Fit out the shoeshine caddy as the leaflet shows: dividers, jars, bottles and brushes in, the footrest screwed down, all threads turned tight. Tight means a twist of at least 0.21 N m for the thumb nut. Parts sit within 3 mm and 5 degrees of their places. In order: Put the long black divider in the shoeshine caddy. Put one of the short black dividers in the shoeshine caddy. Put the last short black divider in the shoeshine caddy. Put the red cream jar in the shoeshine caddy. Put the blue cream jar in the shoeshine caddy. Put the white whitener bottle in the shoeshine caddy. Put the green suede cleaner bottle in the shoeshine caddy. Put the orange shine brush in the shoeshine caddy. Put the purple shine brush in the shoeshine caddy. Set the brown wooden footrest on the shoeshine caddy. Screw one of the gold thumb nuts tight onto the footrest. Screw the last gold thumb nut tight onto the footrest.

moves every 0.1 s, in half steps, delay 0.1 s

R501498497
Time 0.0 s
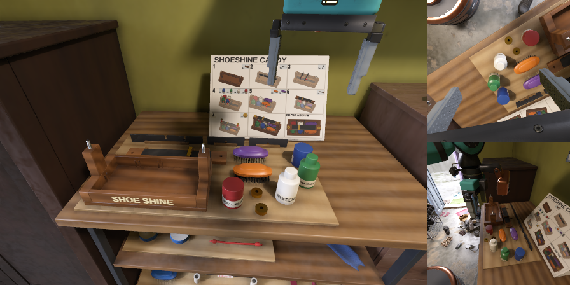C534 R538532337500600500408500539110

E492510
E472535
E447565
E429588
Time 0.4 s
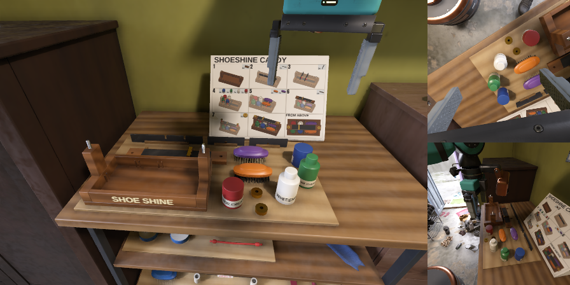C534 R538532337500600500408500539110

E427590
E443570
hold
hold
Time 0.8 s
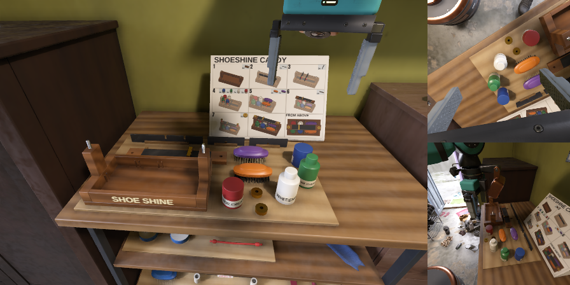C534 R538532337500600500408500539110

hold
hold
hold
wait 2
R484510513500508500460
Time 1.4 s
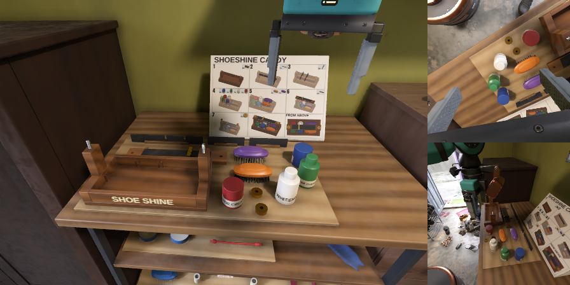C534 R538532337500600500408500539110

R464526534500518500460
R437550562500530500460
R419566582500538500460
R405578594500544500460
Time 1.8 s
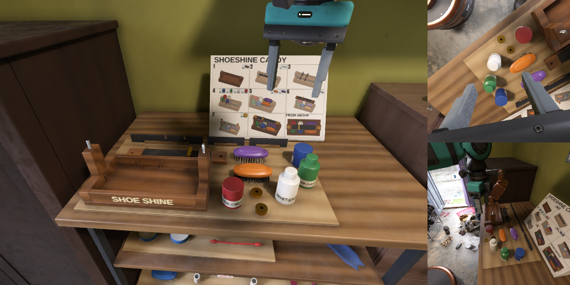C534 R532537343500600500412500548053

R399582599501548502475
R396582602501550502500
R397582602501550502500
R395582604501550501500
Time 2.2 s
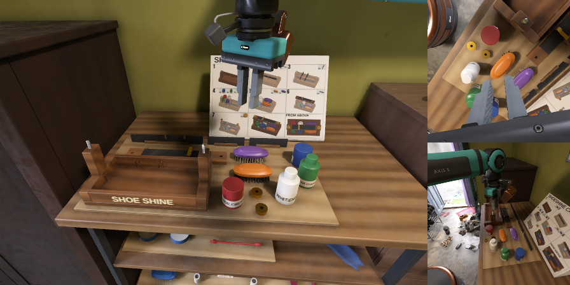C534 R513552362500600500431500572018

R396584603501550501500
R395584602502550501500
R395584602502550501500
R395584603500550500500
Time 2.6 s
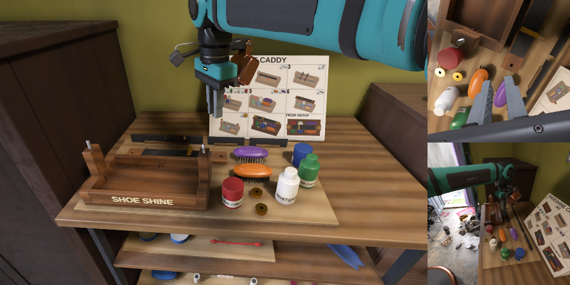C534 R496566379500600500454500589018

R395584603500550500500
R395584603502550501500
R395584603502548501500
R397582601502548501500
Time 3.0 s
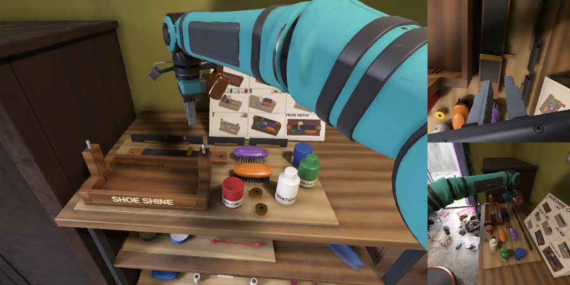C534 R478580397500600500481500598018

R402578597500546500500
R419566583502540502500
R437550561502530502500
R462528534502518502500
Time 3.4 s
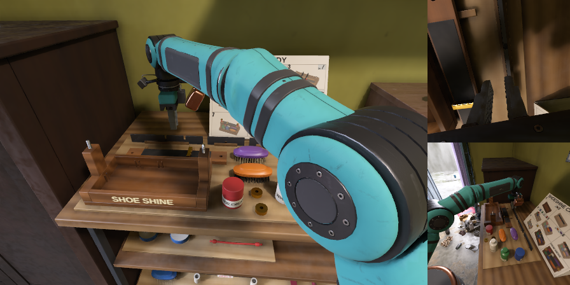C534 R464592411500600500505500600018

hold
hold
hold
R502496498500500500500
hold
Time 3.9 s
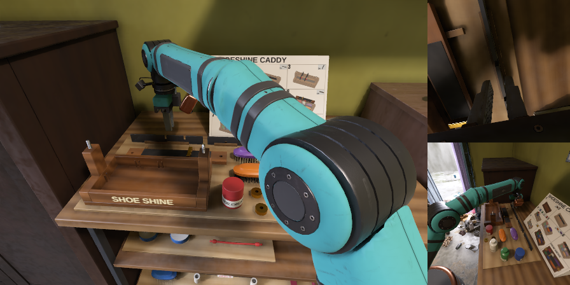C534 R462594413500600500508500600018

hold
R500512500
R500530500
R500542500
R500544500
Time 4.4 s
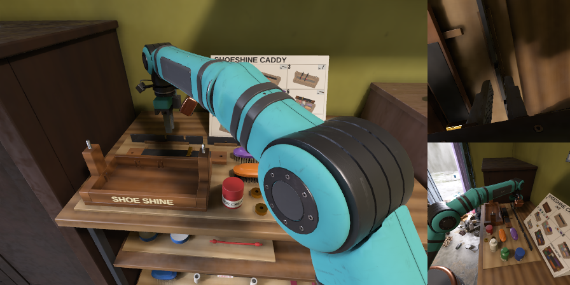C534 R462597414500600500508500600018

R502538498
R502534498
R502522498
hold
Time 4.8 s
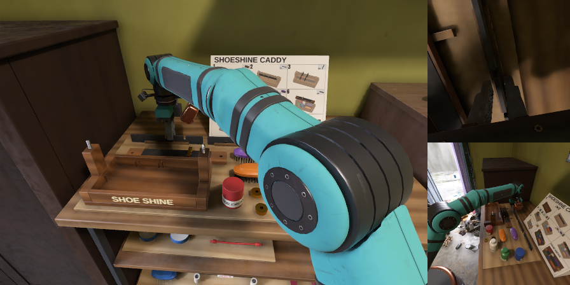C534 R462604414500600500508500600018

hold
R500496498500500500482
hold
hold
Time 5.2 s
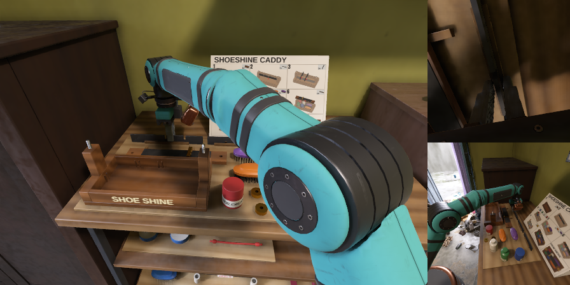C534 R462605414500600500508500600005

hold
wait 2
R502470496
R501440494500494500500
R498408478500470500500
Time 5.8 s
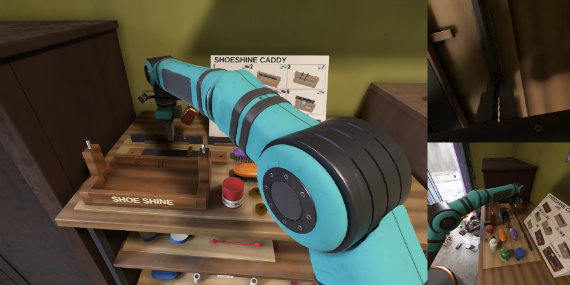C534 R461603414500600500508500600005

R495396460500442500500
R492418440500412500500
R492450427502392500500
R490480421500380500500
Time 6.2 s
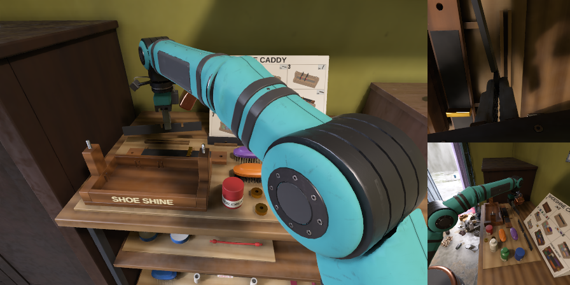C534 R461589408500600500474500597005

R489492418500376500500
R489496418500374500500
R490496419500372500500
R489496415500372500500
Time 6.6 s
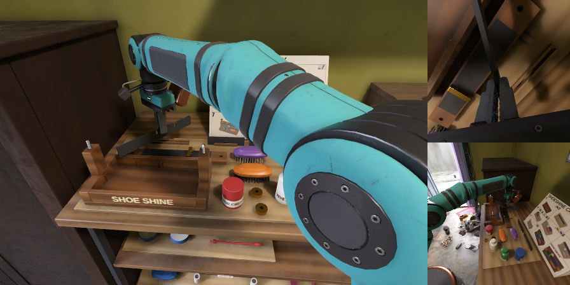C534 R459588396500600500423500564005

R488496415500372500500
R490496417500372500500
R489496417500372500500
R488496418500372502500
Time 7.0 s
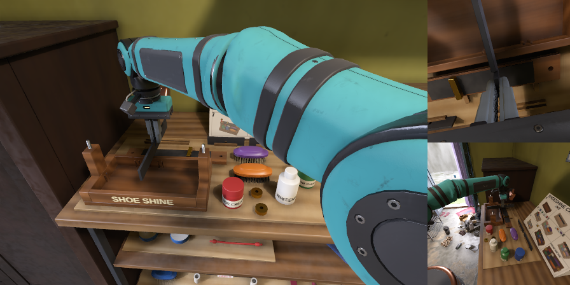C534 R457588381501600500401501488005

R490496416500374500500
R491498418500376500500
R489502421498380499500
R492510435497402500500
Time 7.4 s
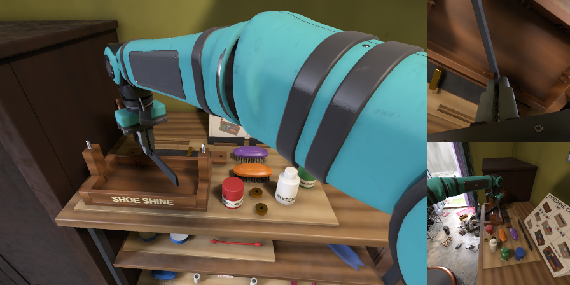C534 R455588368500600501433501426005

R494516452498426501500
R498512471498456501500
R500506485
hold
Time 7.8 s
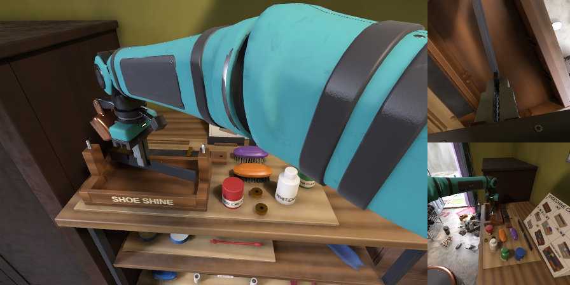C534 R454591361500600500466500406005

R501498496
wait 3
R501496497
R503494495
hold
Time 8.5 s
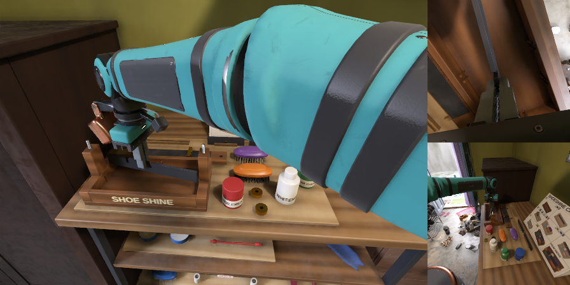C534 R454591361500600500469500405005

hold
hold
hold
R499498496502486499500
R498498494502474499500
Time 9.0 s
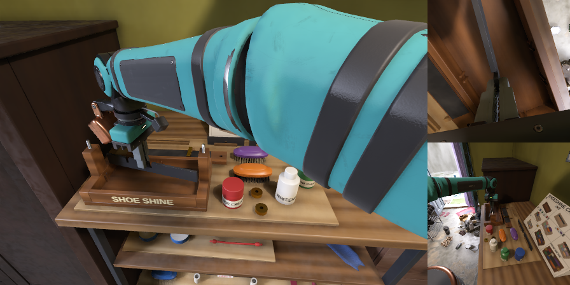C534 R454591360500600500471500404005

R496500495500464500500
R497502495500464500500
R499502496500474500500
R499504496
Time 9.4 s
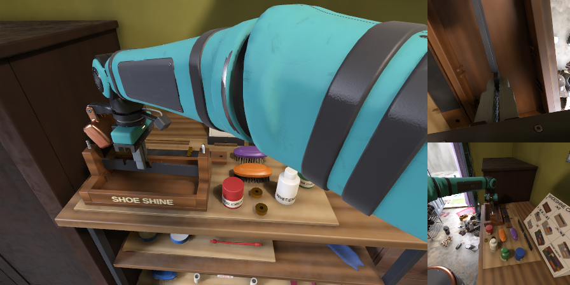C534 R453591360500600500489500401005

R500508496
R500514498
R500516498
R502512498
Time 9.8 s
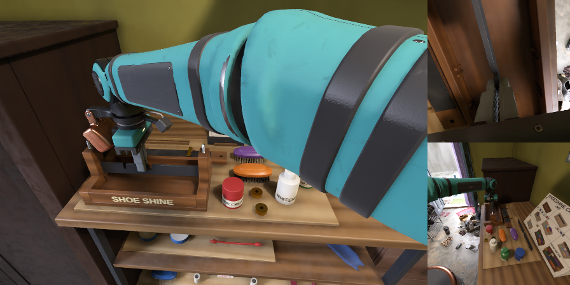C534 R453594360500600500492500400005

R502508496
R501502494
hold
R499498494
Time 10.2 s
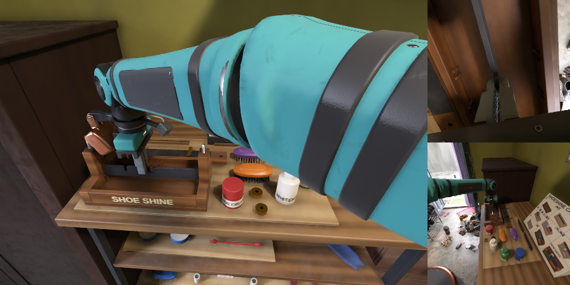C534 R453595360500600500492500400005

R500498498
R500498502
R502498504
R502498504
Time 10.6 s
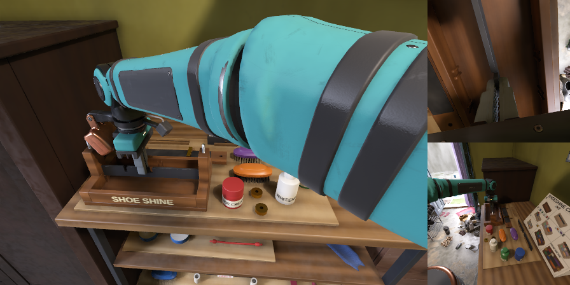C534 R453595360500600500492500400005

R502498500
R502498498
R502500496
hold
hold
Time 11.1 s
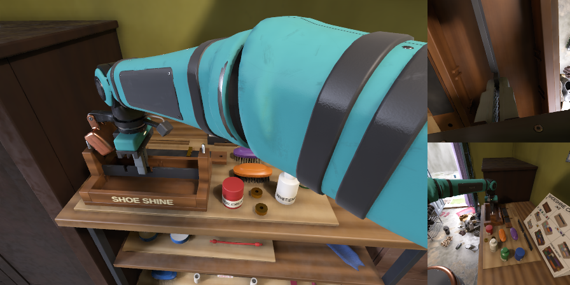C534 R453596360500600500492500400005

hold
R500506498
R500516498
R500526498
R502526498
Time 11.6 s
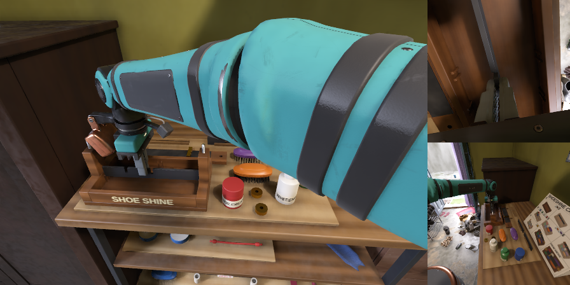C534 R453597360500600500491500400005

R502518498
hold
hold
hold
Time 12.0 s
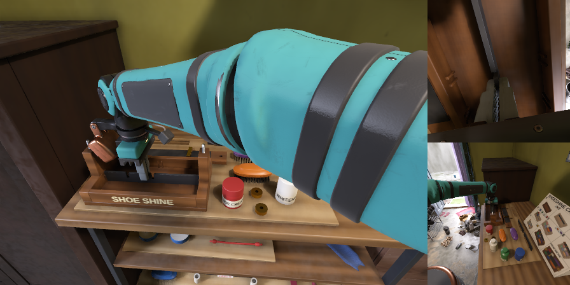C534 R453601360500600500491500400005

hold
R500496498500500500515
R500496498500500500509
hold
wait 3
